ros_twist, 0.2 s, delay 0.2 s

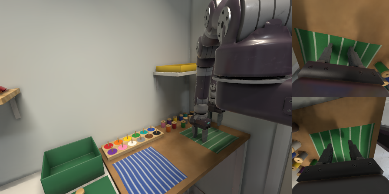R 351 -229 865, 0 0 -100, -100 0 0, 50. L 351 -86 813, 0 0 -100, 100 -1 0, 50. Base. Camera -58 519 1246, 81 -52 -25, -55 -83 -7

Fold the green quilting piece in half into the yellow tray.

right_twist: {linear: {x: 0.000, y: 0.004, z: -0.018}, angular: {x: 0.00, y: 0.00, z: 0.00}}
right_gripper: {position: 0.050}
left_twist: {linear: {x: 0.000, y: 0.000, z: 0.000}, angular: {x: 0.00, y: 0.00, z: 0.00}}
left_gripper: {position: 0.050}
cmd_vel: {linear: {x: 0.000, y: 0.000}, angular: {z: 0.00}}
